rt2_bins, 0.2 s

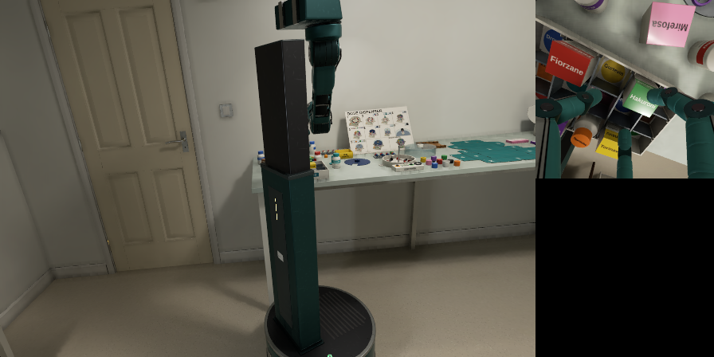R 226 417 973, 0 0 -100, 88 -47 0, 64, tips 0 -40 153, 34 20 153, -35 20 153. Base. Camera -687 -1013 1396, 41 86 -31, 89 -46 -9

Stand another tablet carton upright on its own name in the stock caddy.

0 145 146 124 128 128 154 145 128 128 128 128 128 128 128 128 128 128 128 128
